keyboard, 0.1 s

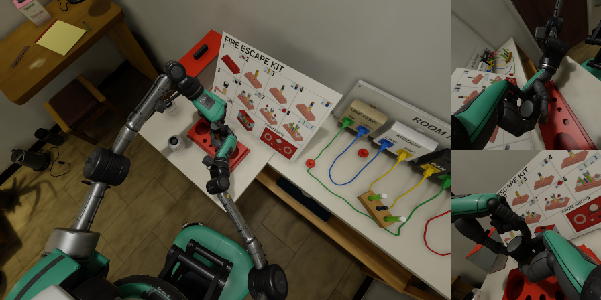R -123 666 321, -52 28 81, 84 -1 54, 3, tips 17 33 123, 17 57 123, 6 46 62, -10 43 56, -22 42 51. L -115 616 308, 1 100 0, -81 1 59, 24, tips 15 -20 124, 15 -73 125, 6 -45 63, -10 -43 56, -22 -42 51. Base. Camera 754, -12 94 33, 99 13 0

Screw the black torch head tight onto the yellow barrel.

R> x3 L> x15 thumb 0 3 0 index -1 -3 1
